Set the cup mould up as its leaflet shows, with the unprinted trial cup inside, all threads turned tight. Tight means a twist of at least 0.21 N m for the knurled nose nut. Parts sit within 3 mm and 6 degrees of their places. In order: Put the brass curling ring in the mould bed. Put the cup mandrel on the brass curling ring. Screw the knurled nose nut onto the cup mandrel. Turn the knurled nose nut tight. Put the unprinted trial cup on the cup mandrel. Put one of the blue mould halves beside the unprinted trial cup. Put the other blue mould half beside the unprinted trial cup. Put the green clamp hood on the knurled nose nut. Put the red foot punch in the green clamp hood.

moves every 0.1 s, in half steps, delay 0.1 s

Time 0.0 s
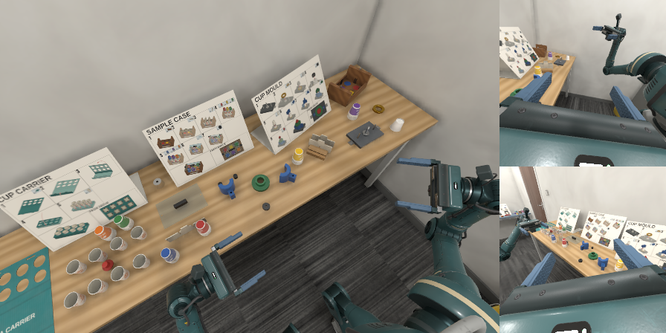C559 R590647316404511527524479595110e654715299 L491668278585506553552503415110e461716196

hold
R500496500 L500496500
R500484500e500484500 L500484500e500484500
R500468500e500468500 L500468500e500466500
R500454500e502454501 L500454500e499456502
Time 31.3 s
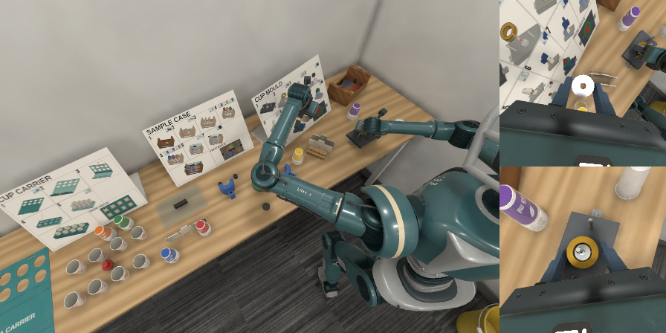C559 R626731425529582550586500450069e681675375 L548683419527588540583500444040e503658331

hold
hold
R499482502 L522506504
R499456502 L548514505
R500430500 L575520505500498500500
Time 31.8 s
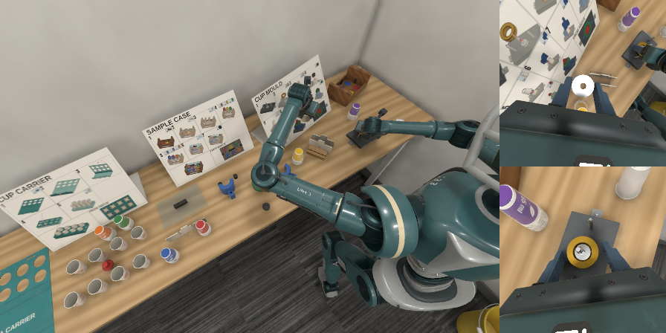C559 R626730425529582550586500450070e681675375 L549684419527588540583500444040e504658332

R506422499500500500493 L591524506
R529432504497492500500 L601528506500498500500
R559452508494484501500 L603528507500498500500
R585472512493480503500 L607528508500498500500
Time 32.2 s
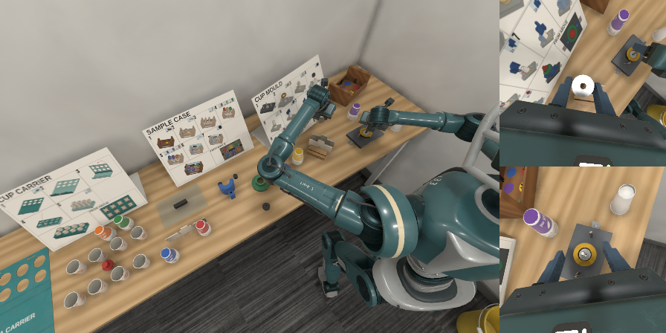C559 R628716425528582550588500452070e685668377 L567689420526588540584500446040e509660340

R597490513492476504500 L605528509
R602498512492474504500 L605530509500498500500
R603498510493474503500 L605528509
R602498512492474501500 L603528507501498498500
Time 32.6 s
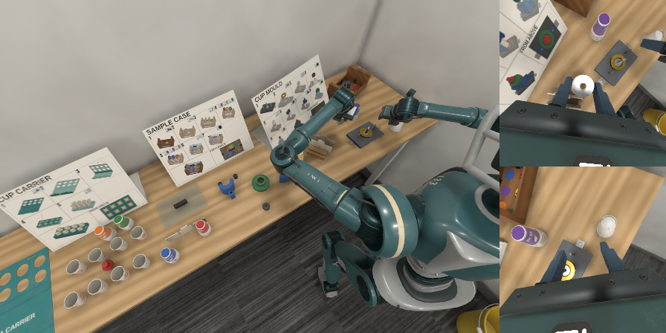C559 R647712428517585550595500468063e709665373 L589695422525588540585500447040e521664351

R601498511492474501500 L603528507501498498500
R601498511492474501500 L603528507500496500500
R602498509492474501500 L603528507e581506538
R597498508492474501500 L590534505e571508529
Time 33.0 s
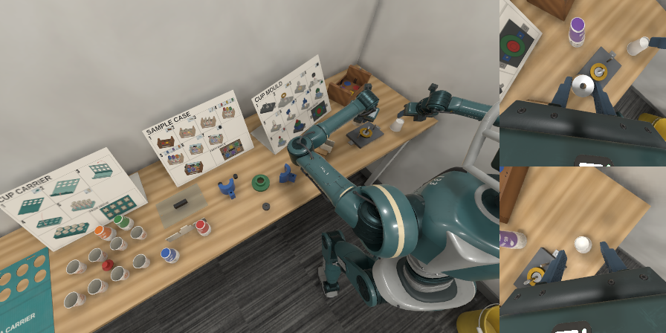C559 R669711430507588547599500486063e729663363 L612702424524588541586500449040e536667360

R586498507493478500500 L570538506e556514518
R567498506494482501500 L539540504e533520506
R546498504496488499500 L514538500e513518499
R525500503498494499500 L500524500
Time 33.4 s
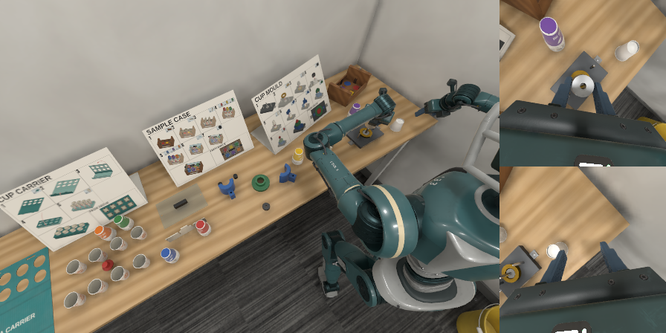C559 R687711432498590543600500503063e740661354 L627710425524588541586500449040e549669365

hold
hold
hold
L500498500500498500500
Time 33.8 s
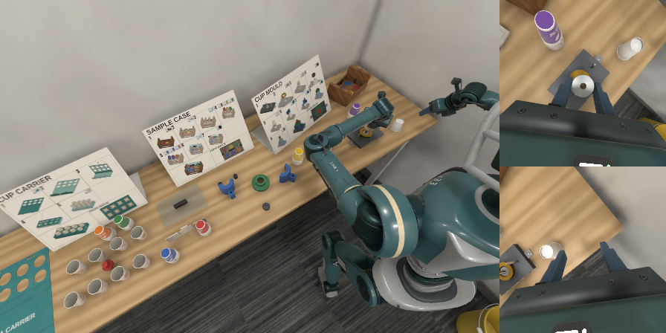C559 R690711433498590543600500506063e741661353 L627713425524588541586500449040e549671364

hold
L500500500
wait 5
R501500498 L497498500
hold
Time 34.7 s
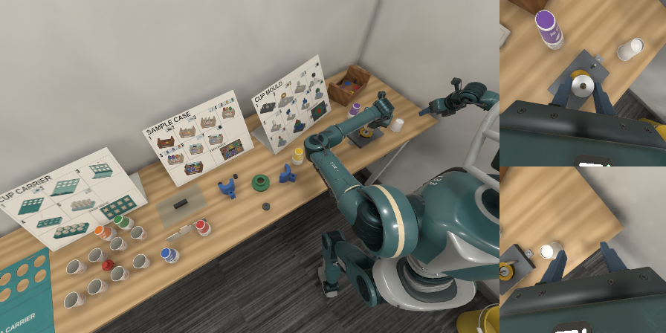C559 R690711433498590543600500506063e741661353 L627713425524588541586500450040e549671364

hold
hold
L503502510
L506504516
L506506512
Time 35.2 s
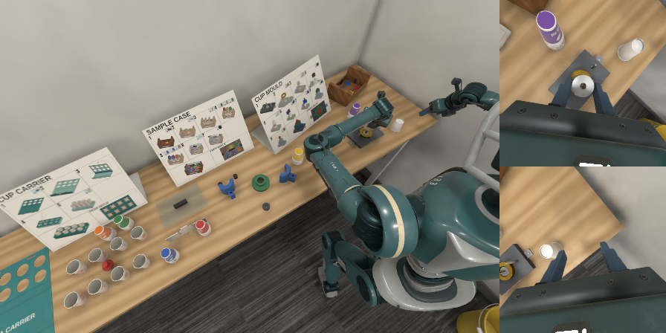C559 R690711432498590543600500506063e742661352 L627713426524588541586500450040e549671364

L502512504
L500522500
L500532500
L500538500
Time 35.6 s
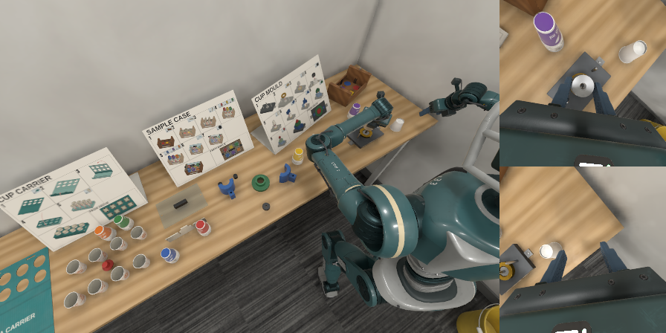C559 R690711432498590543600500506063e742661352 L627715427524588541586500450040e550672364

L497538500
L497532500
L497524500502500501500
L497514500
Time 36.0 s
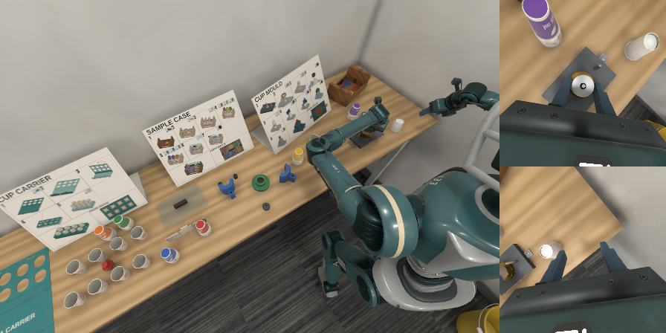C559 R690711432498590543600500506063e742661352 L628722427524588541586500450040e551676364

hold
hold
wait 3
L497502500499500502514
hold
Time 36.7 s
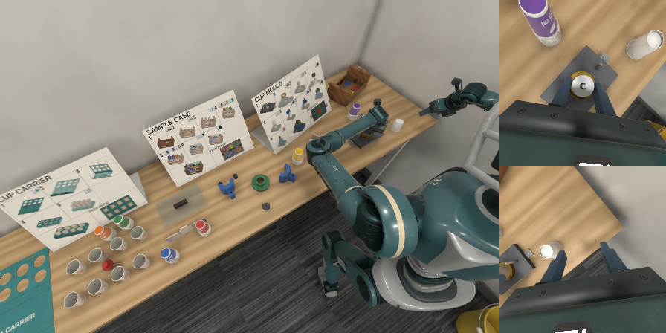C559 R690711432498590543600500506063e742661352 L628725427524588542586500449040e551676363

L497502500
hold
hold
hold
L500476500
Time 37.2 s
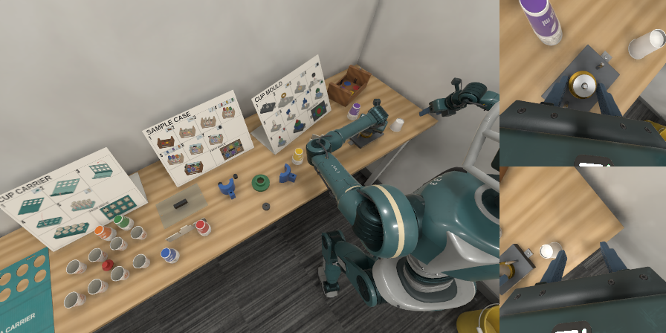C559 R690711432498590543600500506063e742661352 L627725427523588541586501450054e551676363

L498450499
L484432491498496499500
L466430478497492500500
L439450458493486503500
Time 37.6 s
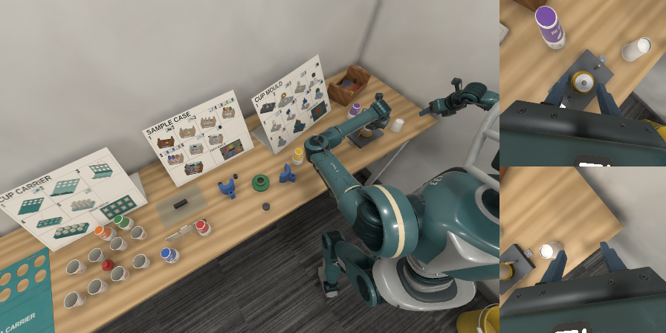C559 R690711432498590543600500506063e742661352 L625714426523588541587500451054e549672364

L417474441490482503500
L406486435489478502500
L403488433488478503500
L406488432488478503500
